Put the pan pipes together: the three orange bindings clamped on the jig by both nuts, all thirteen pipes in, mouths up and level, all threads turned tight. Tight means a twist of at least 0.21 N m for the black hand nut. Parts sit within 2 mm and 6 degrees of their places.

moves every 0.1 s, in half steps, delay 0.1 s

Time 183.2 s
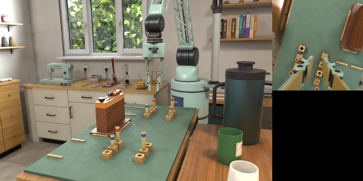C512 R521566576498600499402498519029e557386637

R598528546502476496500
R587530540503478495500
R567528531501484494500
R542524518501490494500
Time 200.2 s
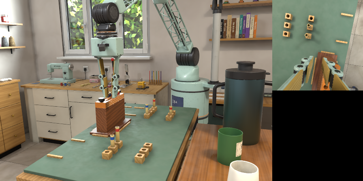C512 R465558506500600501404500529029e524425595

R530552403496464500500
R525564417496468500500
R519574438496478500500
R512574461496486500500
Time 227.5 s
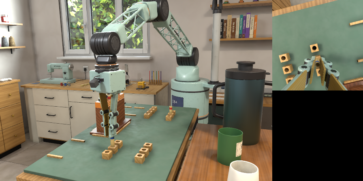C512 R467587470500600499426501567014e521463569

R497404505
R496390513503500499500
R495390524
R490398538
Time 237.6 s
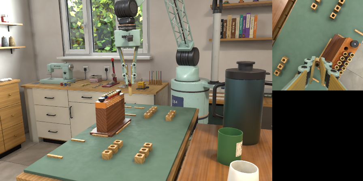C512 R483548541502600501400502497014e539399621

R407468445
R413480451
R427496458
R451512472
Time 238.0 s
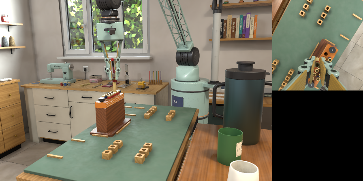C512 R465540530502600501400502497014e529408615

R474520485
R492516494
hold
hold
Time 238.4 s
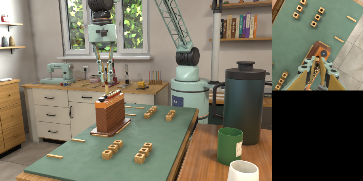C512 R458543526501600501400501497014e525412611

hold
R498516499
R498530499
R498542499501500503500
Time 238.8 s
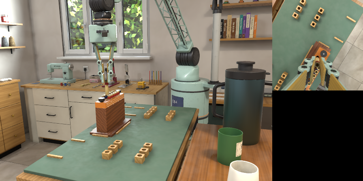C512 R458544526500600500400500497014e525412611

R500546500
R500552500
R498558499
R499546502
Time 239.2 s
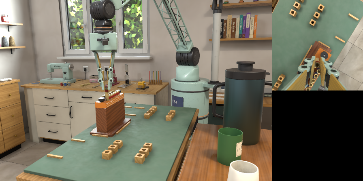C512 R458553526499600501400499497014e523415608

R499532502
R499514502
hold
hold
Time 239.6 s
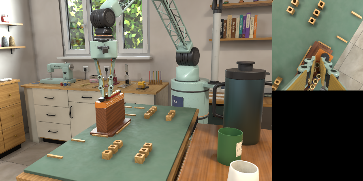C512 R458561526499600501400499497014e522417607

hold
R500500500500500500510
R500500500500500500508
hold
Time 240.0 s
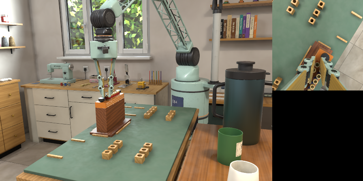C512 R458561526499600500400499497022e521417607

hold
R501496498
R501482498
R500462500500500500540
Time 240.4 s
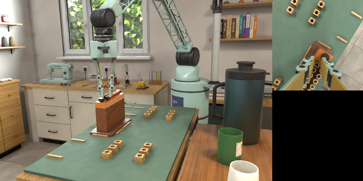C512 R458560526499600500400499497022e522417607

R503432504500500500540
R506408510500500500540
R518398522501500498540
R527404536501500498540
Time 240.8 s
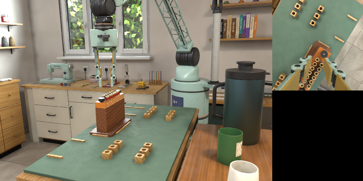C512 R459545527499600500400499497047e525412611

R532420540501500498540
R532434540503500499540
R523454529503500499540
R515474519504500497540
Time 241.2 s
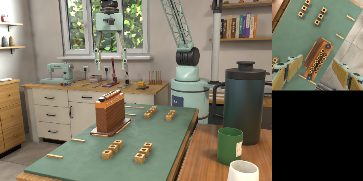C512 R465529535498600499400498497104e533402621

R506488510502500496540
R501498503501500498540
R502500501503500499536
hold
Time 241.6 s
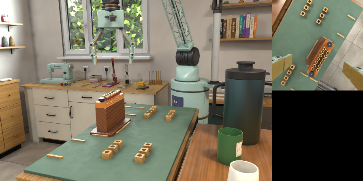C512 R466527537499600500400499497161e535399624

hold
hold
hold
hold
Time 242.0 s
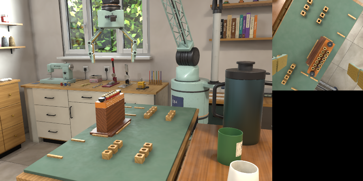C512 R467527537499600501400499497176e535400623

hold
hold
hold
hold
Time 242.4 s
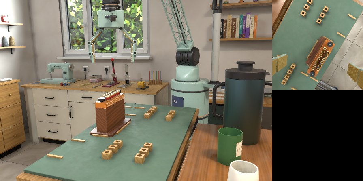C512 R467527537499600501400499497176e535400623

hold
hold
hold
hold
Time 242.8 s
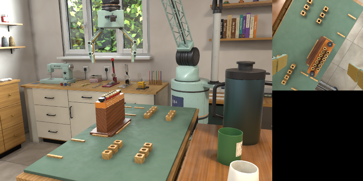C512 R467527537499600501400499497176e535400623

done
